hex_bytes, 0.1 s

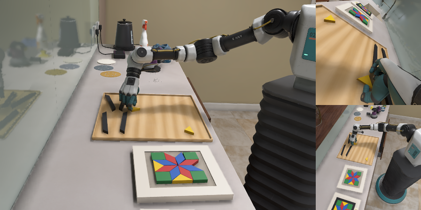R -80 532 1222, 0 100 0, -17 0 -99, 23, tips 17 20 107, 17 73 107, 6 43 74, -10 40 66, -21 39 59. Base. Camera 548, 2 38 92, 100 -6 0

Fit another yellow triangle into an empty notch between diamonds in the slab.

8027FE829800800800C1D800800800800800800800800800800800800800800800800800800
